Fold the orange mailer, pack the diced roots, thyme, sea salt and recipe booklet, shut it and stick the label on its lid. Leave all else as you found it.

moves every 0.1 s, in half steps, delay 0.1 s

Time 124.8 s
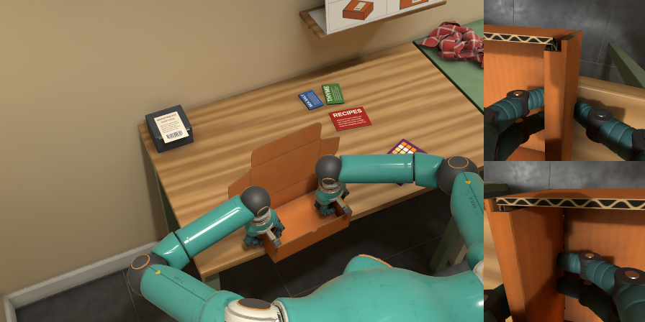C550 R558831491515597520417523449002t500480648i512500642m488499641e619756460 L508828464511598518415519451016t500515643i512481646m488481645e443777408

L496498498504500494500t500490497
L498504500498500504500t500489496i500515494m500512496
L500510500491500516500t500491497i500512495m500510497
L502514502489500520500t500490497i500513496m500510497
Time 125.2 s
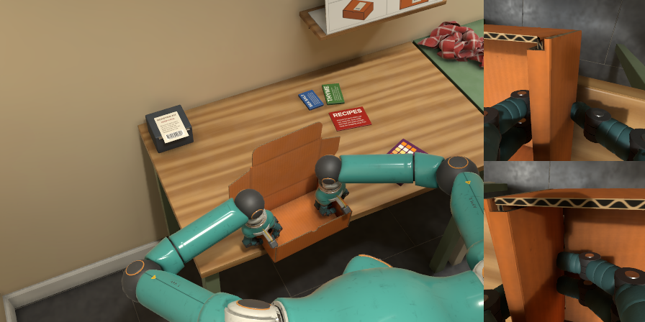C550 R558831491515597520417523449002t500480648i512500642m488499641e619756460 L508828463514597519415522452011t500513643i512485646m488484645e441777406

L502512502489500516500
L500508500494500510500
Rm500487492 Lt500486494i500513495m500510496
Lt500483492i500515494m500512495
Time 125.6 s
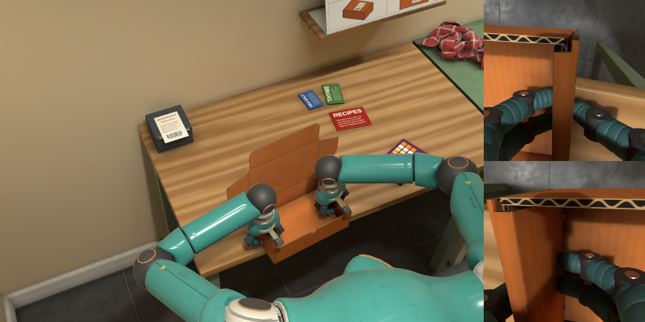C550 R558831491515597520417523449002t500480648i512501642m488499641e619756460 L508830464503599513413509451010t500514644i512486645m488486644e446777412

L498508498498500500500t500481491i500517493m500513495
Lt500482491m500513495
Lt500484492m500512496
Li500514495
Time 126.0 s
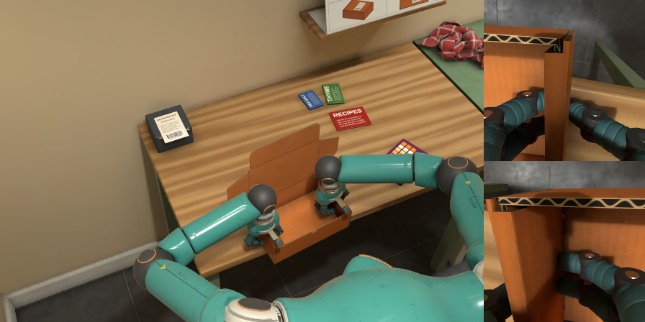C550 R558831491515597520417523449002t500480648i512500642m488499641e619756460 L507830463502599513413508451004t500510643i512490644m488489643e446777412

hold
R498502504 L500504504
R491502516498500504500 L493504516498500502500
R481500533494500510500 L483504533496500504500
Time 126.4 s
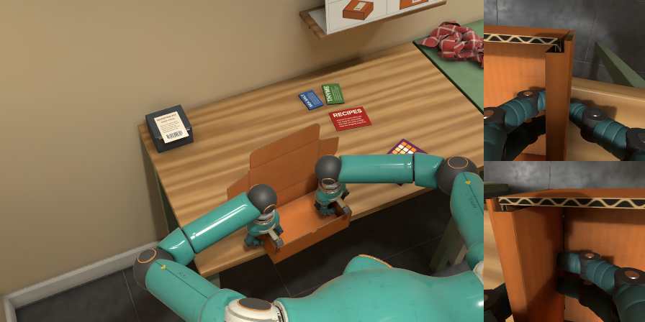C550 R558831491515597520417523449002t500480648i512500642m488499641e618756460 L507830464502599513413508451004t500510643i512490645m488489644e446777412

R468500553491502516500 L470502553494500506500
R461498566489502520500 L465502566494500508500
R466498557491502518500 L468502557496500508500
R476500539495502512500 L480502539498500506500t500485494i500512495m500510496
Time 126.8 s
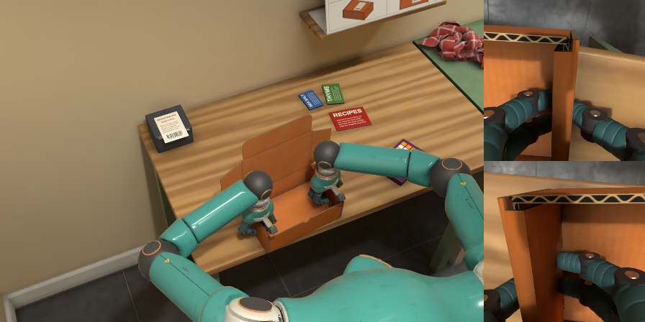C550 R552831501506599514414512450002t500480648i512501642m488500641e614758459 L502830473498600509413503450004t500511643i512490645m488490644e449774417

R485500519498500508500 L491502520t500483492i500514494m500511495
hold
Lt500481491i500515494m500513495
hold
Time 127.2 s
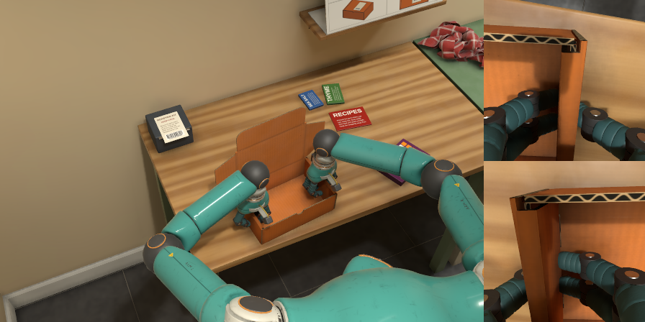C550 R550831506500599511414506450003t500480648i512501642m488500641e610758459 L499830479495600508413500450004t500511644i512490645m488490644e451773419

L500502502t500486494i500510496m500509497
L498502508t500496498i500503499m500502499
L497504512t500501500i500499500m500499500
L498502508t500502500i500497500m500497500
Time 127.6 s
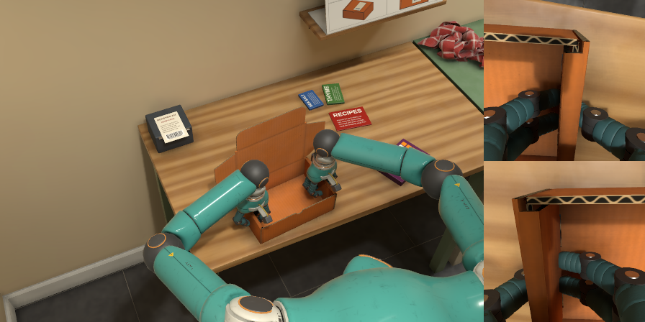C550 R550831506500599511414506450003t500481648i512501642m488500641e610758459 L499830479495600508413500450005t500512644i512490645m488490644e451773419

L502498504t500503500i500496500m500496500
L502480502t500504500i500494500m500495500
L502460500t500512500i500488501m500489501
L500442500t500513500i500488501m500489502
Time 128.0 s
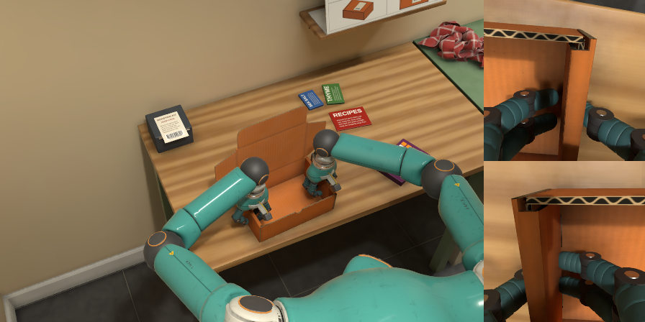C550 R549831506500599511414506450003t500481647i512501642m488500641e610758459 L499827480495600508413500450015t500517645i512486645m488485644e452772420

L498434500t500510501m500491502
L496434498t500503501
Rt500526488i500486493m500485491 L492444494m500497501
L477466485i500499500
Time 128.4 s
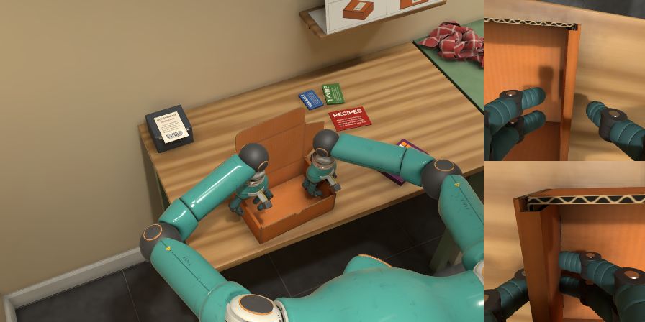C550 R549830506500599511414506450003t500481647i512501643m488500642e610758459 L498813480495600509413500450035t500528646i512475646m488476646e450766422

L467484479
L475498485
hold
hold
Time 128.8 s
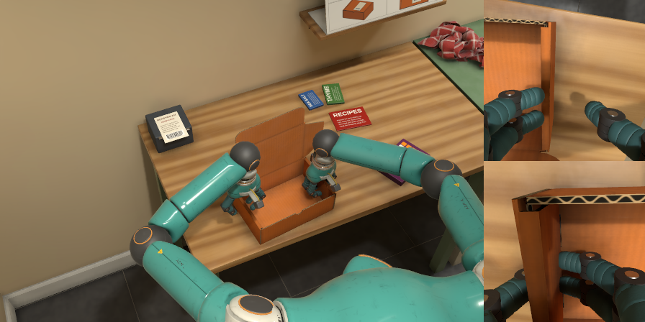C550 R549831506500599511414506450003t500481647i512501643m488500642e610759459 L493810477495600509413500450035t500527646i512475646m488474647e446764418

hold
hold
L494512502494500498500
L490522502492500494500
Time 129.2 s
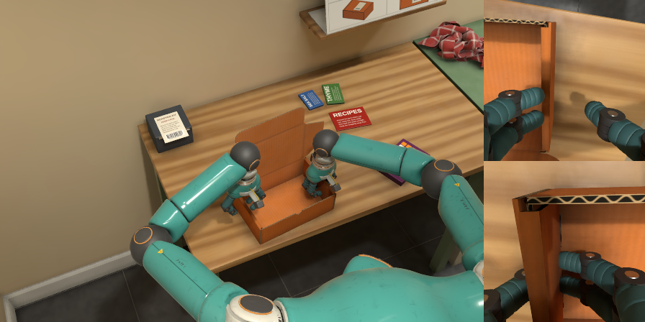C550 R549830506500599511414506450003t500481647i512501643m488501642e610758459 L493810477495600508413500450035t500527646i512475646m488474647e446764419

L492524500494500496500
L496522500
L498520500
L496524498i500498501
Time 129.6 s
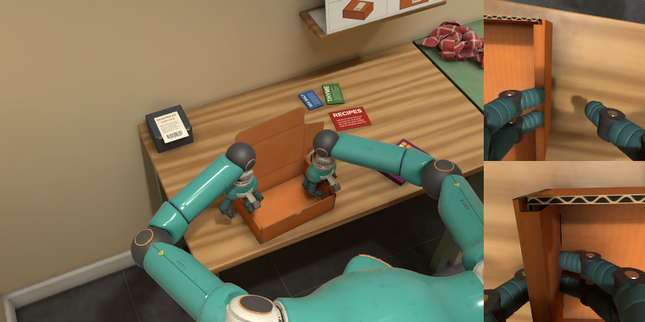C550 R549830506500599511414506450003t500481647i512501643m488501642e610758459 L492814477498600505413500451035t500527646i512476645m488475646e446765418

L494526496
L492528496i500497503m500498501
L492530496i500496503m500497501
Ri500485492 L492530496496500504500i500496504m500497502
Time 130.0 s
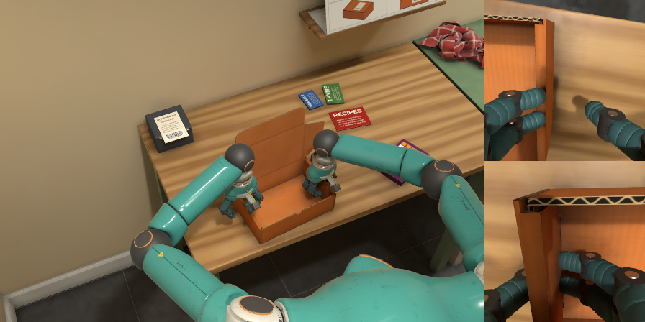C550 R549831506500599511414505450003t500481647i512501643m488501642e610759459 L492814478499600506413502451034t500527646i512476644m488476645e446765417

Li500495504
hold
L492530494i500494505m500496503
hold
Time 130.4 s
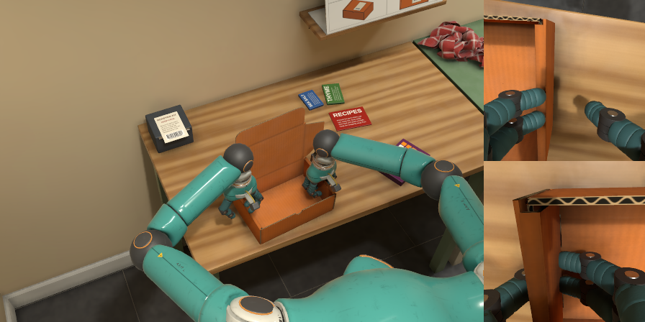C550 R549831506500599511414506450003t500481647i512501643m488500642e610759459 L492814478500600506413503451034t500527646i512476645m488475646e445766417

Li500493505m500495502
Rt500525489m500484490
hold
Li500493505
hold
L494532496i500492505
Rt500519493i500489494m500488493 L494530496m500496501
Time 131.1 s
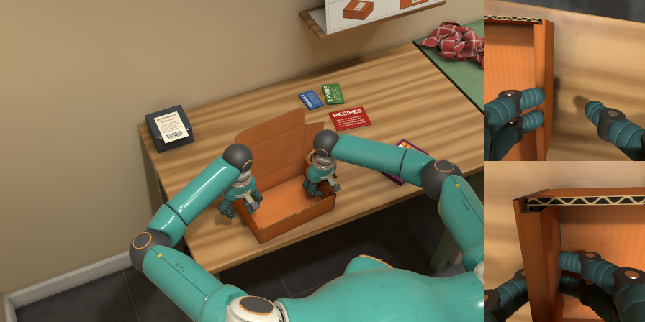C550 R549831506500599511414506450003t500481647i512501643m488500642e610759459 L492814477501600506413503451035t500527646i512475646m488474647e445766417

R504500502498502504500t500507498i500496498m500496498 L496522496m500498501
R508500504496502506500t500499500i500501500m500501500 L496512498i500491505m500502499
R510500506t500498500i500502500m500502500 L500502500i500491504m500503499
R512496505t500497500i500503500m500502500 L502490500
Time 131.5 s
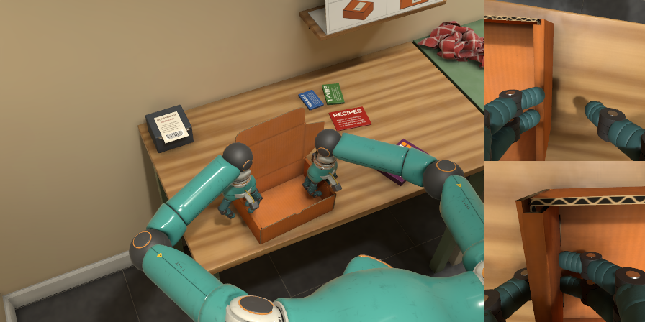C550 R549830506497599510413503450005t500480648i512503643m488502642e611759459 L492814477500600505413502451037t500527646i512474647m488471648e445765417

R510478506t500496499i500503500m500503500 L502480502
R504458504t500490498i500517502m500518503 L502472502i500500499
R500440500t500493498i500519503m500520503 L498472498i500506497
R500432496t500497499i500517503m500517504 L496480496
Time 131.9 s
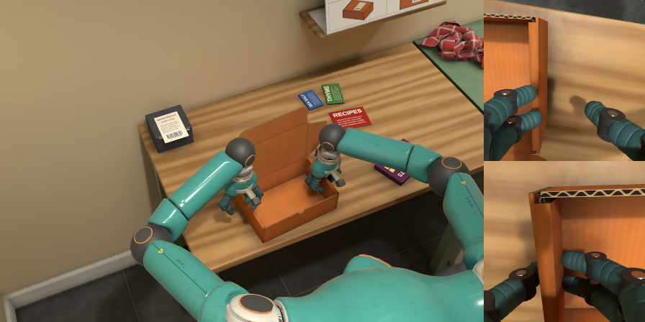C550 R551825507497599510413503450015t500475647i512508643m488507643e614756460 L492809478498600504413500451040t500527646i512467650m488473647e446763419

R504430496m500510502 L496490498i500505498
R508442496t500502500i500505501 Li500502499
R506466498e508476504 Li500501499
Le498494500
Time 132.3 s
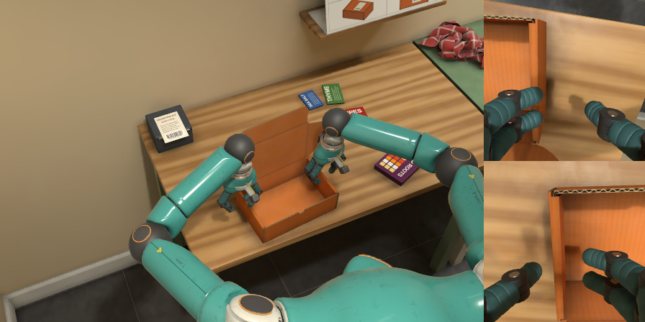C550 R552811506497599510413503451035t500472646i512524646m488524646e617749461 L491806477497600504413500451037t500527646i512473647m488473647e445762419

R500502500m500501500
L500500500
hold
hold
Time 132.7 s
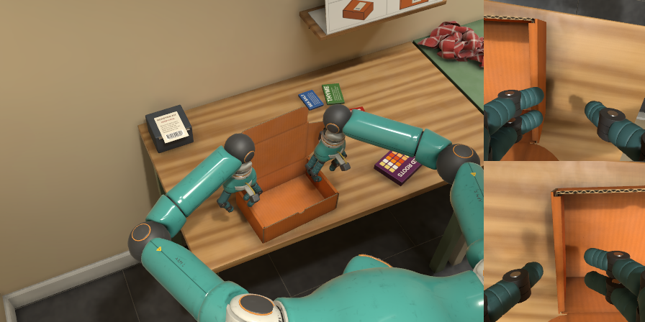C550 R552809506497599510413502451036t500472646i512525647m488526646e617747461 L491806477497600504413500451036t500527646i512474647m488473647e445761419

R500506500 L502504500
hold
L500504500
hold
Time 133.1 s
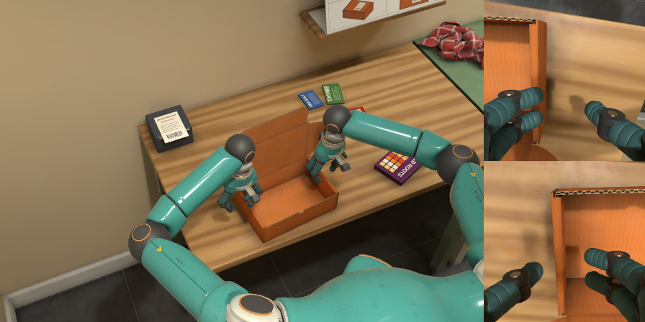C550 R552810506497599510413502451036t500472646i512525647m488526646e617748461 L492807477497600504413500451036t500527646i512474647m488473647e445761419

hold
R521502485498490500500t500493499i500509500m500508500 L489492484
R547502468498478498500t500484499i500517500m500517500 L476484463
R580500449496464496500t500477500i500524500m500524500 L459482434498500500500
R605502430494452494500t500473500i500527500m500527500 L442488408496500498500
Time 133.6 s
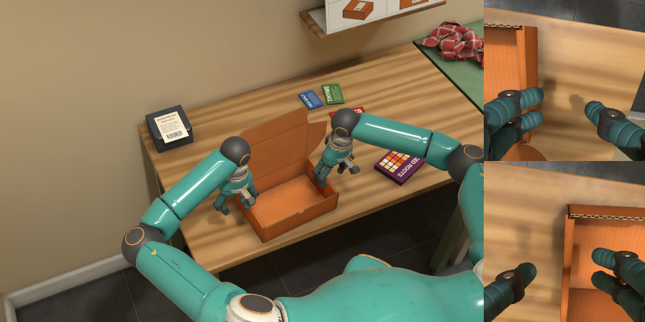C550 R559810502497600509419503441055t500463645i512536647m488535647e623748461 L488804472498600504413500451036t500527646i512474647m488473647e442760416

R617502421494446492500t500473500i500527500m500526500 L434494397
R621502419494444494500t500481500i500522499m500522499e623482463 L429500391496500498500
R623500419492442494500t500489500m500514499 L427502389496500498500
R625502417492442494500t500494499 L429502389496500498500
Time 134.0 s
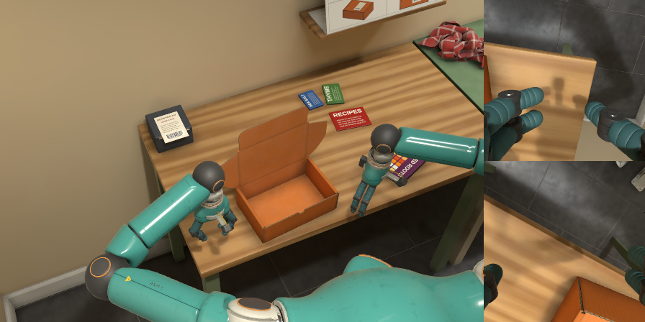C550 R584810484499600504449503414115t500433646i512566647m488566647e649746455 L473803450499600503413500451036t500527646i512474647m488473647e427755396

R619500419496444496500t500495499 L433502393496500498500
R619500421496444498500i500501500m500501500 L436502397494500498500
R619500421498444498500t500499500 L449500420
R623502419498444498500 L464500445
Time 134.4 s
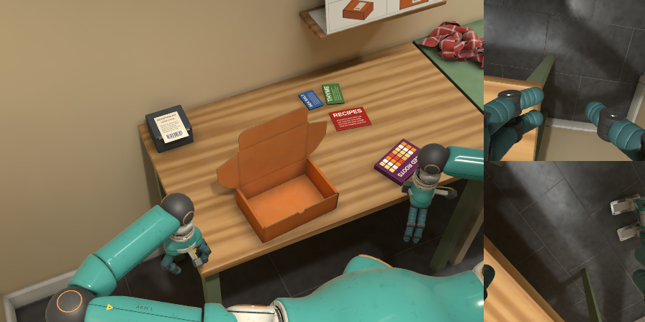C550 R605809468500600501483501401124t500428645i512569646m488570646e673740439 L460803430499600501413500451036t500527646i512474647m488473647e419737368

R621502419498444500500 L481500471498500498500
R615500423498446500500
R591500438500456498500
R564500457500470498500
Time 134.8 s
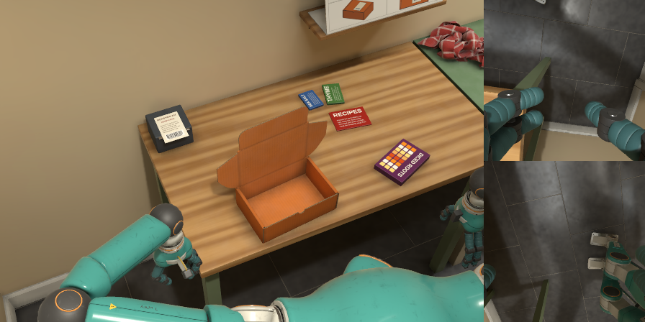C550 R633809448500600500528501404124t500429645i512570646m488570646e691727412 L455803422500600500413500451036t500527646i512474647m488473647e422722359

R535500479498484498500
R512500494498494500500
hold
hold
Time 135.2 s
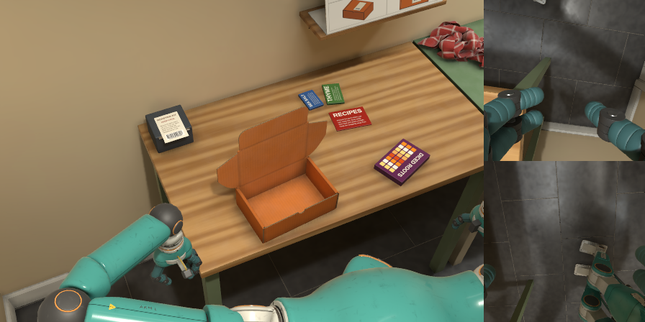C550 R639809444500600500538500408124t500429645i512570646m488570646e693721401 L455803423500600499413500451036t500527646i512474647m488473647e422722360

hold
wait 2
R500498502 L498498500
hold
L500500500
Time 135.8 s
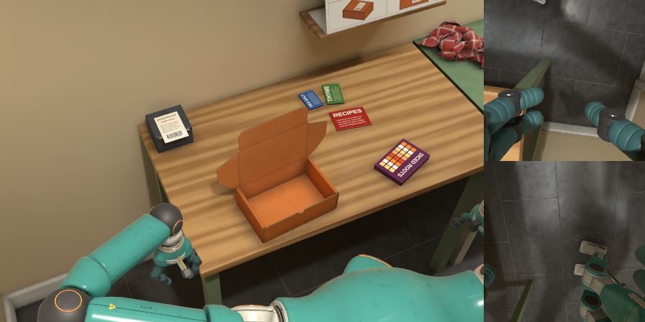C550 R639809444500600500538500407124t500429645i512570646m488570646e693721402 L455803423500600499413500451036t500527646i512474647m488473647e422722359

hold
hold
B502499502
B508495509
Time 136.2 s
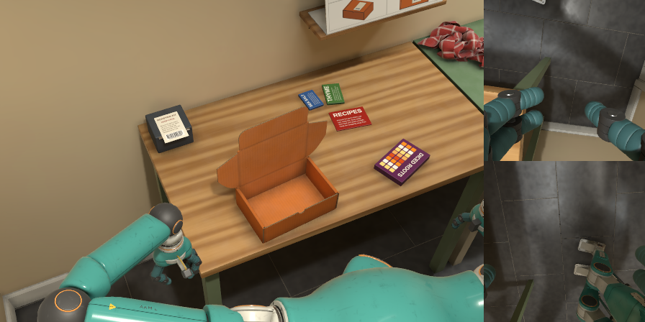C550 R639809444500600500538500407124t500429645i512570646m488570646e693721402 L455803423500600499413500451036t500527646i512474647m488473647e422722360

B518488518
B529482528
B539477537
B546473544
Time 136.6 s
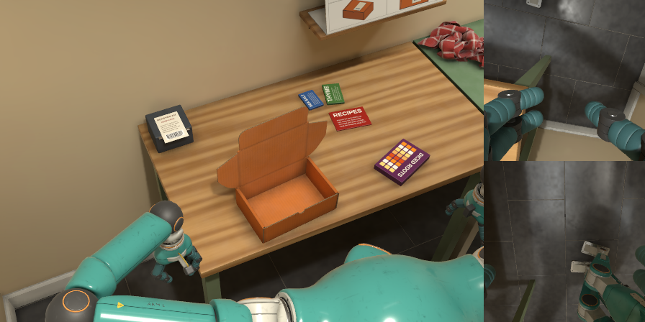C550 R638809458500600500544500410124t500429645i512570646m488570646e694721416 L455803425500600500416500446036t500527646i512474647m488473647e425722360

R498500502 B551470550
B554469553
B556468554
B554469552
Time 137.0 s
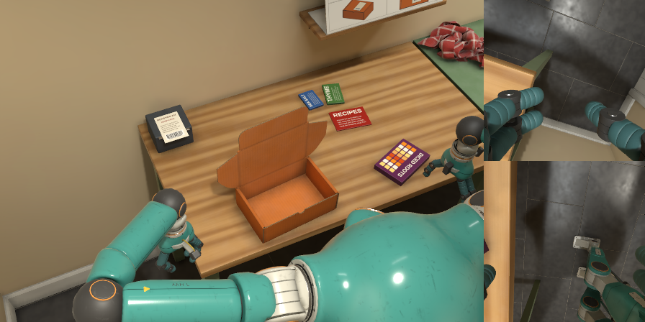C550 R633809489500600500555500417124t500429645i512570646m488570646e693721458 L456803432500600500424500435036t500527646i512474647m488473647e435722364

B551471549
B545473545
B538477538
B529483529
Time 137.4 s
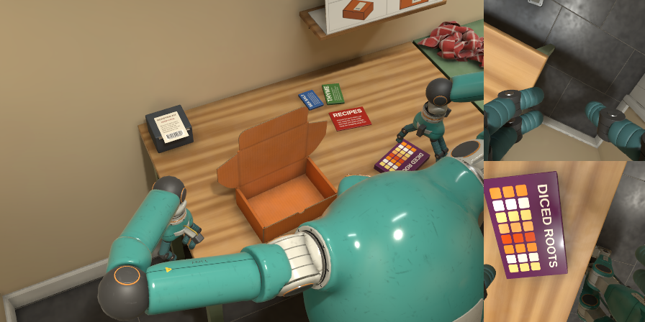C550 R620809526500600500568500427124t500429645i512570646m488570646e686721501 L455803441500600500436500423036t500527646i512474647m488473647e445722369

B519489518
B508495508
hold
hold
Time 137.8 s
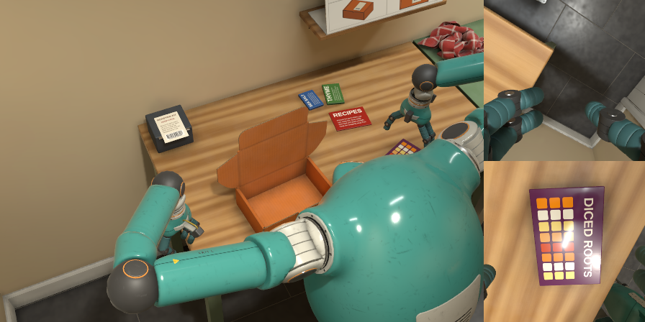C550 R615809536500600500571500430124t500429645i512570646m488570646e681721518 L454803444500600499439500421036t500527646i512474647m488473647e449722372

hold
hold
hold
hold
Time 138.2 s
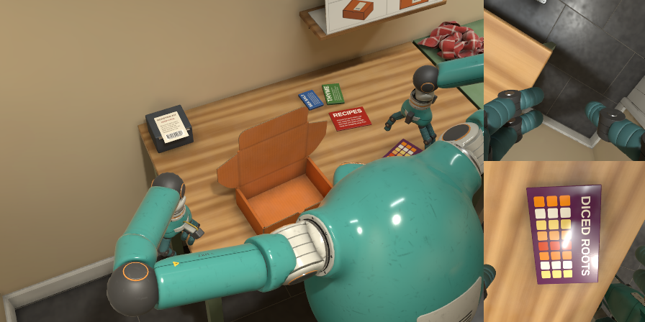C550 R616809535500600500571500430124t500429645i512570646m488570646e681721517 L454803443500600500439500421036t500527646i512474647m488473647e449722372

hold
R500522500
R500548500
R500570500
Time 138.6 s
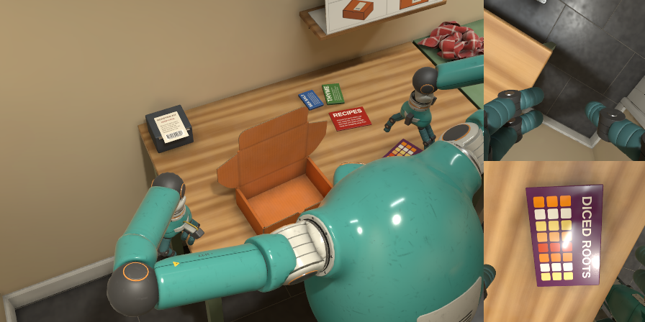C550 R616812535500600500571500430124t500429645i512570646m488570646e681722518 L454803443500600500439500421036t500527646i512474647m488473647e449722372

R500576502500502500500
R500574500
R500564500
R500546500
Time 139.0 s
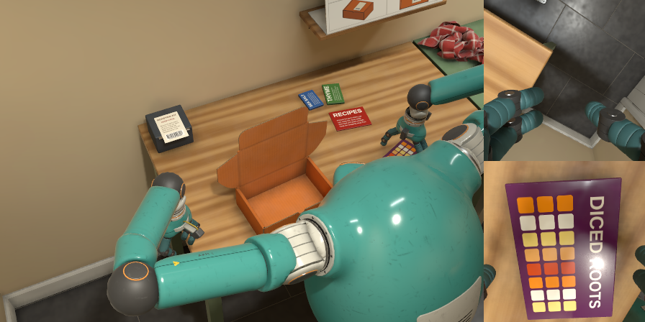C550 R616828535500600499571499429124t500429645i512570646m488570646e679730524 L454803443500600500439500421036t500527646i512474647m488473647e449722372

R500528500
R500514500
hold
hold
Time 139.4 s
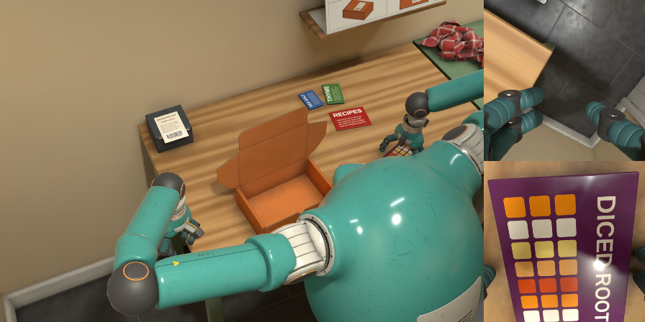C550 R616833535500600500571500429124t500429645i512570646m488570646e678735526 L454803443500600500439500421036t500527646i512474647m488473647e449722372

hold
Rt500509500i500491500m500491500
R500498500t500513500i500487500m500487500
Ri500488500m500488500
Rt500507500i500488500m500488500
Rt500505500i500501500m500501500
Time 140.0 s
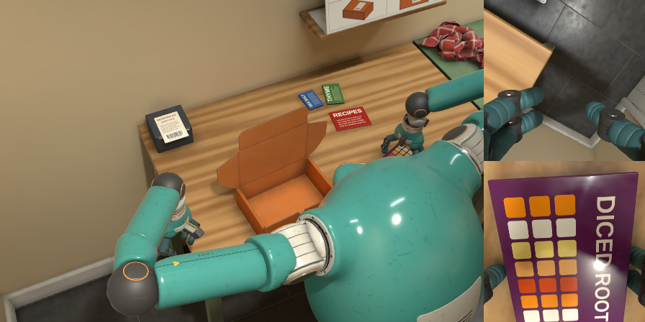C550 R616833535500600500571500429101t500440646i512559647m488559647e678735526 L454803443500600500439500421036t500527646i512474647m488473647e449722372

Rt500501500i500499500m500499500
Rt500504502i500493501m500493501
Rt500514503i500483501m500483501
Rt500523501i500478500m500478500
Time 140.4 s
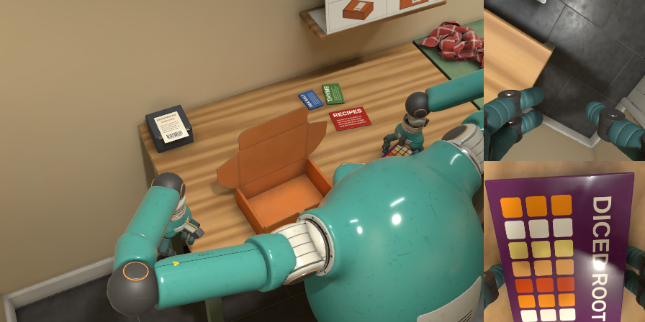C550 R616833536500600500571500429097t500442646i512557647m488557647e678734526 L454803443500600500439500421036t500527646i512474647m488473647e449722372

Rt500524501i500480500m500480500
Rt500528499i500477499m500477499
hold
hold
Rt500527499
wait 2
R500496500
R500490500
